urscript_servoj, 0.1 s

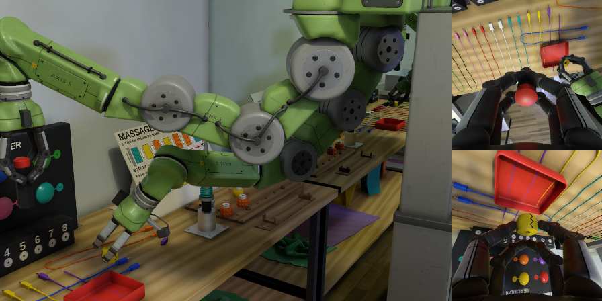R joints -56 34 4 63 132 85 106, 527 295 864, 59 19 -79, -30 95 0, 31, tips 18 -22 146, 18 24 146, -18 5 146, -18 -6 146. L joints 27 41 56 20 109 160 153, 586 451 1072, 0 -1 -100, -33 -94 0, 0, tips 18 7 146, 18 -7 146, -18 -9 145, -18 6 145. Torso joints 701. Base. Camera -235 1155 1414, 45 -85 -28, -88 -47 0
servoj([-0.9813, 0.6014, 0.0686, 1.0975, 2.2960, 1.4777, 1.8499]) # right
rq_move(193) # right
set_thumb([0.018, -0.022, 0.146]) # right
set_index([0.018, 0.024, 0.146]) # right
set_middle([-0.018, 0.005, 0.146]) # right
set_ring([-0.018, -0.006, 0.146]) # right
servoj([0.4653, 0.7240, 0.9732, 0.3501, 1.9091, 2.7992, 2.6718]) # left
rq_move(255) # left
set_thumb([0.018, 0.007, 0.146]) # left
set_index([0.018, -0.007, 0.146]) # left
set_middle([-0.018, -0.009, 0.145]) # left
set_ring([-0.018, 0.006, 0.145]) # left
set_torso([0.701])
set_base([0.000, 0.000, 0.0000])

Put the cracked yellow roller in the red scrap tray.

servoj([-0.9806, 0.5972, 0.0742, 1.1103, 2.2923, 1.4939, 1.8373]) # right
rq_move(223) # right
set_thumb([0.018, -0.013, 0.144]) # right
set_index([0.018, 0.011, 0.142]) # right
set_middle([-0.018, -0.007, 0.141]) # right
set_ring([-0.018, 0.006, 0.140]) # right
servoj([0.4641, 0.7352, 0.9800, 0.3348, 1.9005, 2.8086, 2.6645]) # left
set_thumb([0.017, -0.002, 0.142]) # left
set_index([0.023, 0.008, 0.138]) # left
set_middle([-0.013, 0.004, 0.139]) # left
set_ring([-0.013, -0.009, 0.137]) # left
set_torso([0.674])
set_base([0.000, 0.000, -0.0001])
